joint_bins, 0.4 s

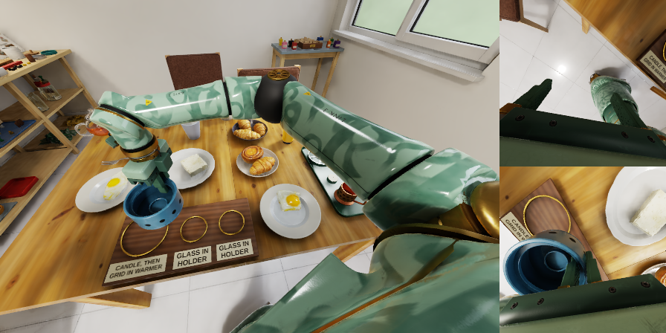R joints 105 9 -95 79 -118 104 -13, 537 -2 149, -1 0 -100, 77 -64 -1, 13. L joints 11 122 -11 128 131 -73 51, 366 402 189, -1 0 -100, 0 -100 0, 110. Torso joints 236. Base. Head -34 47. Camera 178 -44 520, 57 -38 -73, -55 -83 0

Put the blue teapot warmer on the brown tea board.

109 88 122 78 122 113 138 0 128 128 128 128 128 128 128 255 128 128 128 128 128 128
